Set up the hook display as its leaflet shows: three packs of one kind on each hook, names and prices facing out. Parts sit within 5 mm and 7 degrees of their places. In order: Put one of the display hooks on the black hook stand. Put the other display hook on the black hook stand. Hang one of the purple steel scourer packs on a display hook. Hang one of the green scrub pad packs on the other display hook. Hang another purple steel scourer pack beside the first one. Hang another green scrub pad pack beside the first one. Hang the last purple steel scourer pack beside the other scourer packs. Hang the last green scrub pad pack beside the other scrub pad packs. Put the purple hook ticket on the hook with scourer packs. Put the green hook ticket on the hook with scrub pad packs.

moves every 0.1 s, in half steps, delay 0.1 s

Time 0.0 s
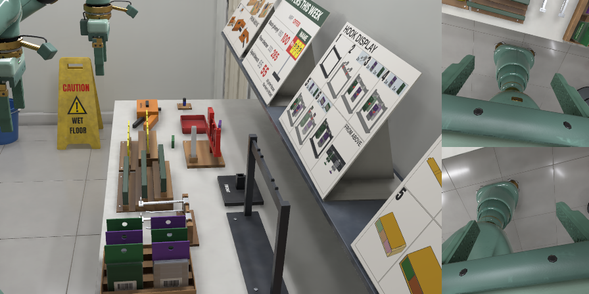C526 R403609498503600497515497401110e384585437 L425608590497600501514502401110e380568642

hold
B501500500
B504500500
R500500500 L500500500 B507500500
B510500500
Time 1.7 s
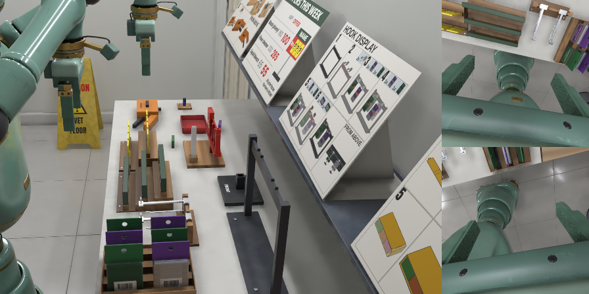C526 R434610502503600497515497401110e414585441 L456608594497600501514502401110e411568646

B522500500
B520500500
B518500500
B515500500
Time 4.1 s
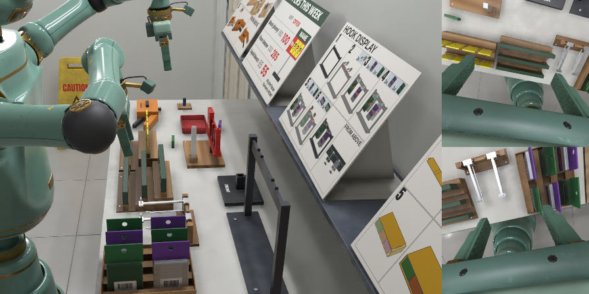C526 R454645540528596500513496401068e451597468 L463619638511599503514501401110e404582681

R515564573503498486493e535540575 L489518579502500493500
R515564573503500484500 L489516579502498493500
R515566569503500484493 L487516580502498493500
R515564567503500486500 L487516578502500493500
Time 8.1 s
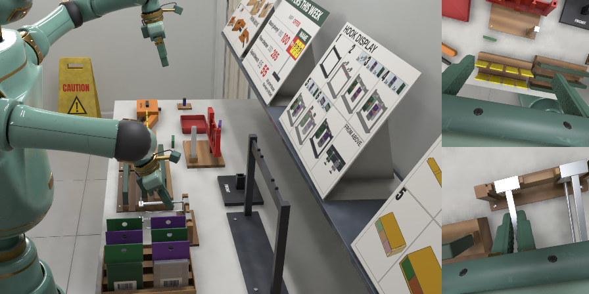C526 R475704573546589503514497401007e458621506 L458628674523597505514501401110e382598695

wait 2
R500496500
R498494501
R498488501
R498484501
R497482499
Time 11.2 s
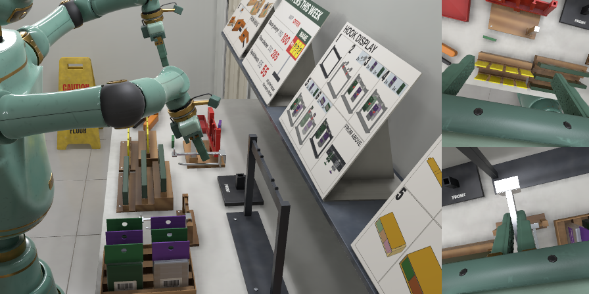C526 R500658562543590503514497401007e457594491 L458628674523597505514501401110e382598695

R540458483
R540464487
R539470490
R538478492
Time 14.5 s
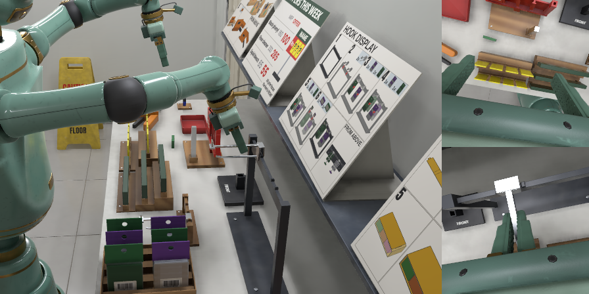C526 R522652559544590503514497401007e457595497 L458628674523597505514501401110e382598695

hold
hold
R500500500498500501500
hold
R500502500
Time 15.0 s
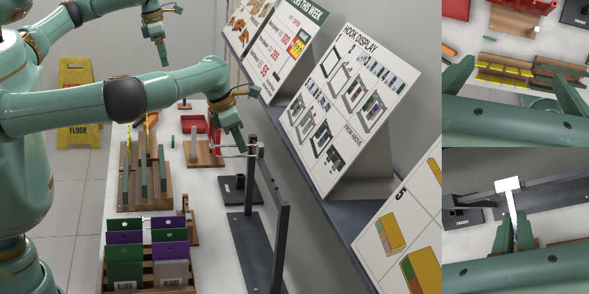C526 R522651559543590503514496401007e458595497 L458628674523597505514501401110e382598695

R500504500
R500506500
R500506500
R500508500
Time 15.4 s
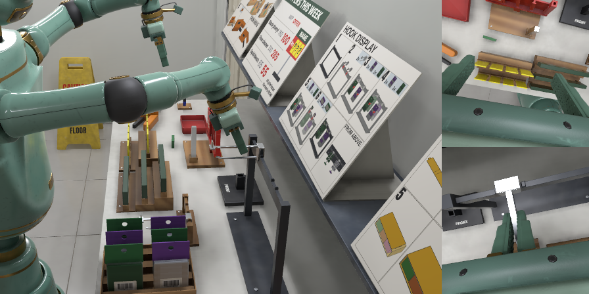C526 R522653559543590502514496401007e458595498 L458628674523597505514501401110e382598695

R499510498
R499510498
R497508499
R497508499
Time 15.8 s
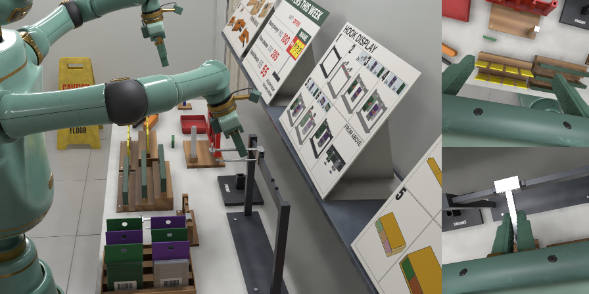C526 R522655559543590502514496401007e458596497 L458628674523597505514501401110e382598695

R497508499
R498506501
R498504501
R500504500501498497500
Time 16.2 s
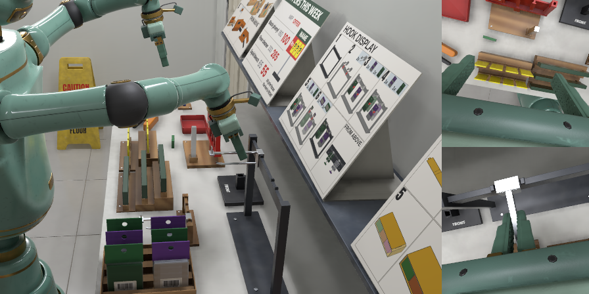C526 R522657559543590502514496401007e458597497 L458628674523597505514501401110e382598695

R500506500
hold
R498502501
hold
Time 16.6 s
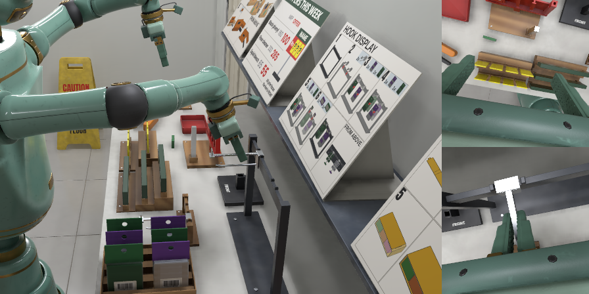C526 R522658559544590503515496401007e458598497 L458628674523597505514501401110e382598695

hold
R497502499500500500500
R497504499
hold
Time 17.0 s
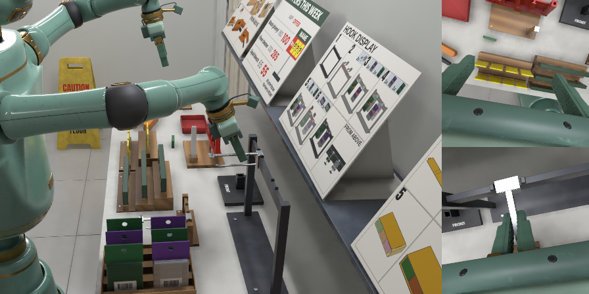C526 R522658559545589503514496401007e458598496 L458628674523597505514501401110e382598695

R498506501500500500500
hold
hold
R499506498499500503514
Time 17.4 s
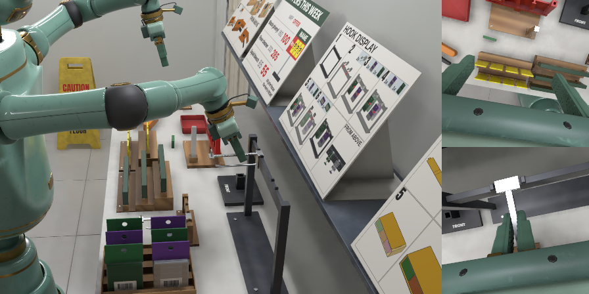C526 R522658559546589503514497401007e458598496 L458628674523597505514501401110e382598695

R498504501499500503511
hold
hold
R497498499500498500517
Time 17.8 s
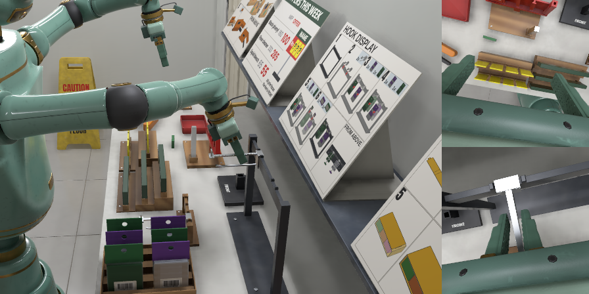C526 R522659559545589503514496401018e458598497 L458628674523597505514501401110e382598695

hold
R500496500500500500500
hold
hold
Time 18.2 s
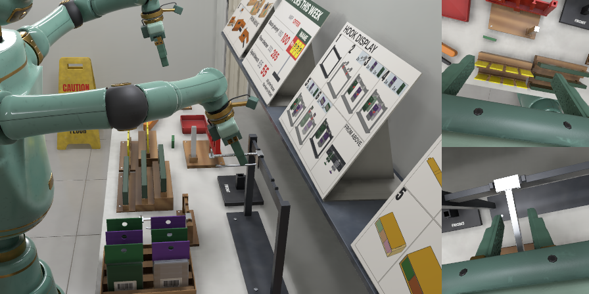C526 R522658559545589503514496401035e458598497 L458628674523597505514501401110e382598695

hold
R497492499
R495484498
R490476497
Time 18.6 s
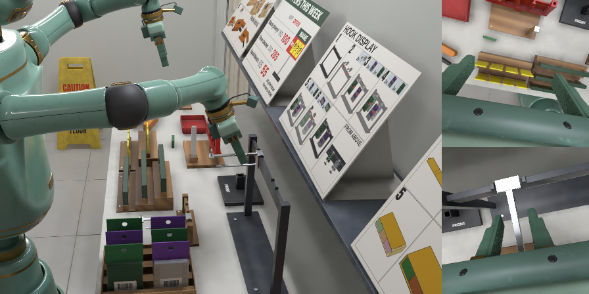C526 R522657559545589503514496401035e458597496 L458628674523597505514501401110e382598695

R486468497
R482462496e495482487
R478460498e495482487
R468466495
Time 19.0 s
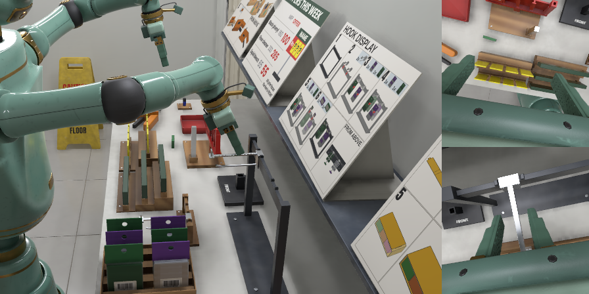C526 R518649558546589503515496401035e457593494 L458628674523597505514501401110e382597695

R459474494
R448484494
R440492495
R435500492
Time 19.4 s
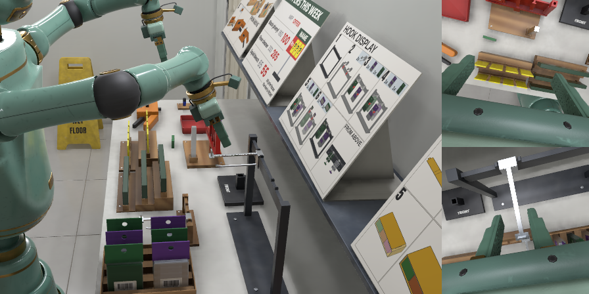C526 R507645557546589503515496401035e455589488 L458628674523597505514501401110e382597695

R432508489500502500500
R434512489
R438518489
R443532491501500502500
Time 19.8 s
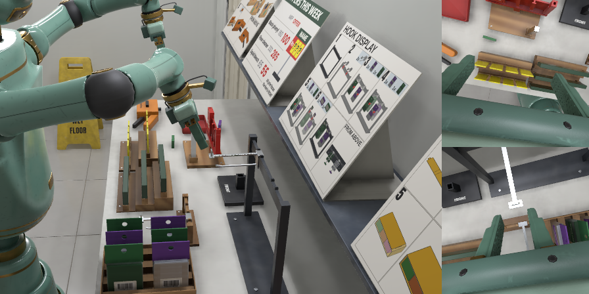C526 R493648555546589503514496401035e453587482 L458628674523597505514501401110e382597695

R448546494501500502497
R453556494
R459560494
R464562496
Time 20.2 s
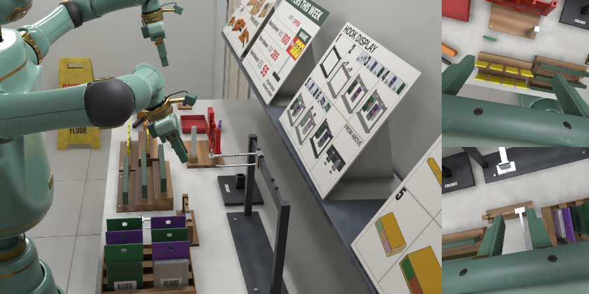C526 R483659554546589503514497401032e454592481 L458628674523597505514501401110e382597695

R471564498
R478568500
R485572499e510550509
R491572499
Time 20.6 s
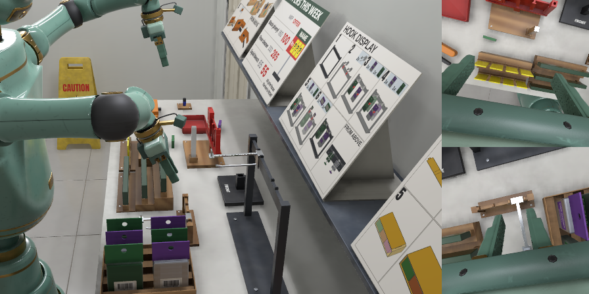C526 R478674554546589503514496401032e456601482 L458628674523597505514501401110e382598695

R497570499
R497568499
R495564498
R496554500
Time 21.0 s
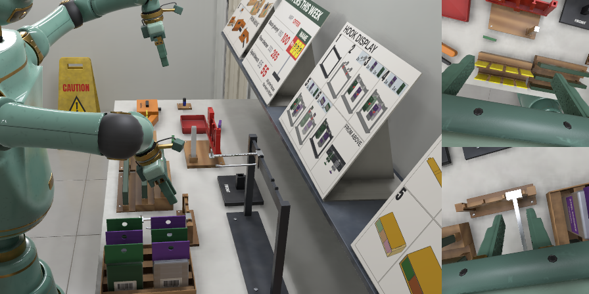C526 R478689553546589503514496401032e457610484 L458628674523597505514501401110e382598695

R496546500
R497542499
R499536498
R498530501
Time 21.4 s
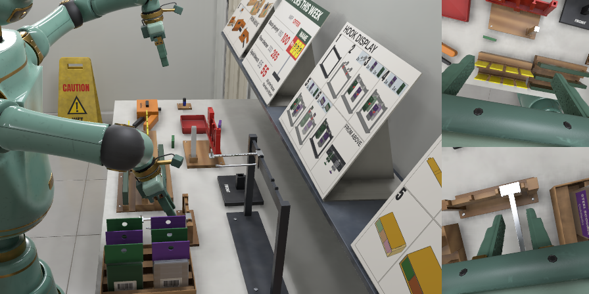C526 R477699553546589503514497401032e458616486 L458628674523597505514501401110e382598695

R498526501
R498518501
R500510500
hold
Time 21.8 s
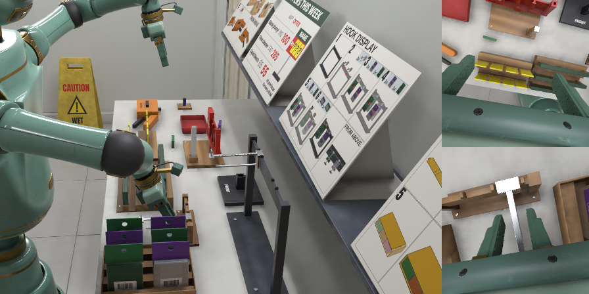C526 R477703553546589503514497401032e457619487 L458628674523597505514501401110e382598695

R497502499
hold
hold
R500498500500500500468
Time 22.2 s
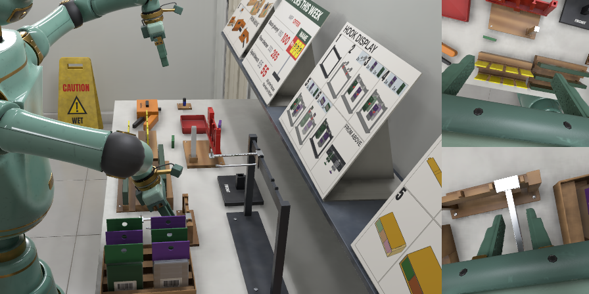C526 R477704553546589503514497401032e457620486 L458628674523597505514501401110e382598695

hold
hold
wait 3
R500496500
R500492500
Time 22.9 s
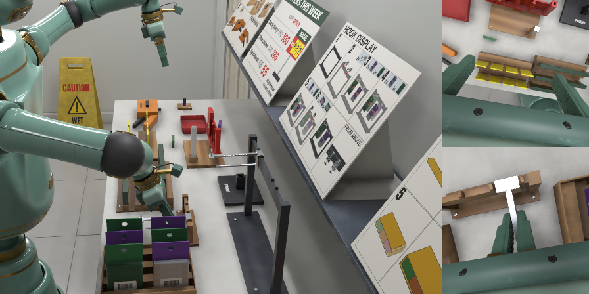C526 R477704553546589503514497401007e457619486 L458628674523597505514501401110e382598695

R500488500
R497484499
R497480499
R497480499
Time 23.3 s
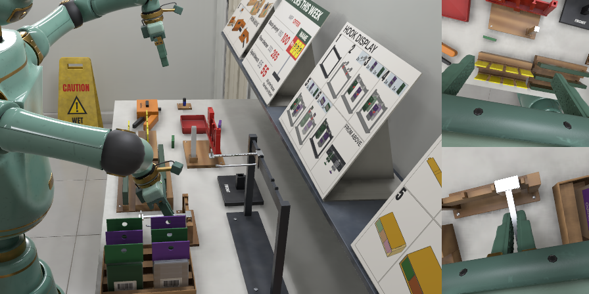C526 R477701553546589503514497401007e458617486 L458628674523597505514501401110e382598695

R498478501
R498478501
R500476500501500502500
R500476500
